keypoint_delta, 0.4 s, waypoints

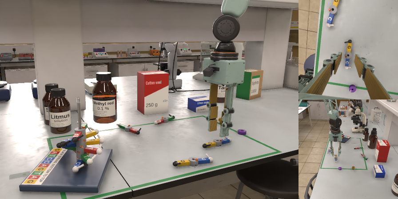R 248 326 909, -1 100 0, -46 0 89, 49. Base. Camera 1296, 0 24 97, 100 -1 0

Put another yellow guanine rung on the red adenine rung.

R498543500504501500504501500 B500500500
